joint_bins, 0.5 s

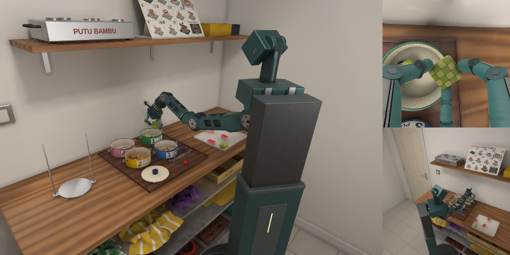R joints -35 64 49 20 -73 110, 657 397 119, 48 -3 -87, 8 -99 8, 48, tips 0 -33 153, 26 15 152, -30 17 153. Torso joints 591. Base. Camera -792 465 760, 89 -19 -42, -19 -98 4

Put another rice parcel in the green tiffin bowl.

122 135 110 126 138 123 57 128 128 128 128 128 128 128 128 128 128 128 128 128
